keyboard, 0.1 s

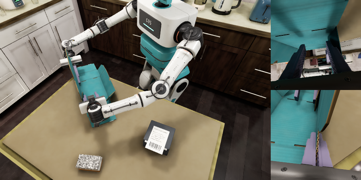R -364 750 741, 34 50 -80, -92 1 -39, 2. L -259 735 614, -34 48 81, -92 0 -38, 50. Base. Camera 1632, 0 75 67, 100 0 0

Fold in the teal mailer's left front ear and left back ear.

R> x1
